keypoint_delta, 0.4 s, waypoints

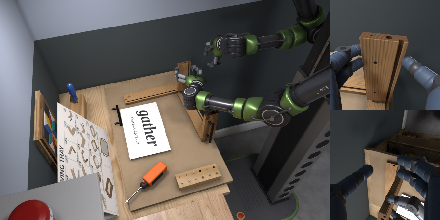R 190 875 1045, -22 91 36, 39 42 -82, 35, tips 0 -27 145, 12 26 146, -12 26 146. L 75 897 996, -35 21 91, 93 1 36, 53, tips 0 32 144, 12 -38 147, -12 -38 147. Base. Camera 1951, -2 77 64, 100 3 0

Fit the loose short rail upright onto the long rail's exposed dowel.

R500500500499498503502502496t500500500i500500500m500500500 L501511500486500495513500506t500464486i500533491m500538488 B500500500
